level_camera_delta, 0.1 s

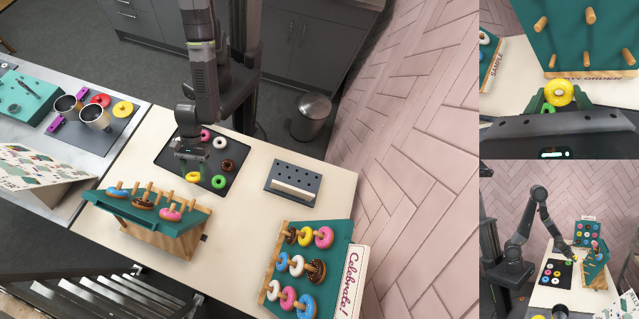R -167 761 281, -2 75 -66, -96 17 23, 56. Base. Camera 888, -1 91 41, 100 1 0

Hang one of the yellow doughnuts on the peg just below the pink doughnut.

R499485488483502507496 B500500500
